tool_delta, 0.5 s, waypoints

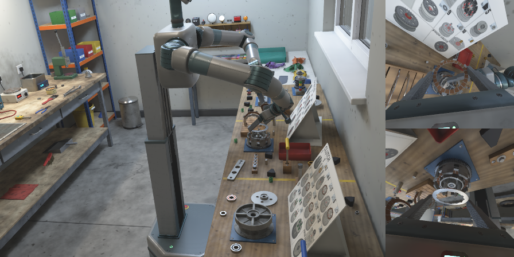R 281 830 1872, -43 70 57, -80 0 -60, 111. L 369 770 1966, 23 79 -57, 30 -61 -73, 110. Base. Camera 953, -4 40 92, 100 10 0

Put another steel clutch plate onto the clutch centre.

R512500509500500500488 L500500500500500500489 B500500500
